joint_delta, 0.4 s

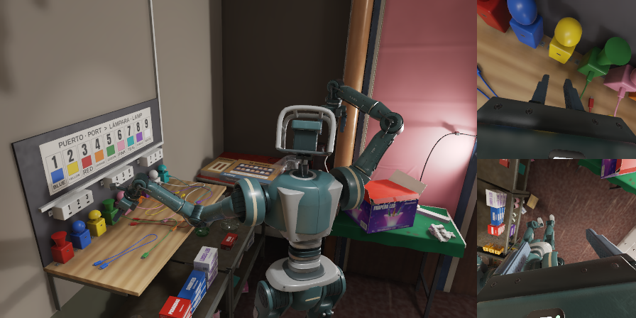R joints 2 143 34 90 -31 111 -152, 303 -285 415, 0 0 -100, 0 -100 0, 110. L joints 52 23 56 92 -35 -96 -11, 354 712 92, 20 54 -82, 94 -35 1, 30. Torso joints 496. Base. Camera -984 573 827, 89 -28 -35, -30 -96 0

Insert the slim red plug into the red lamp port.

R499499499499499500499500 L497463478505480510537500 B500500500
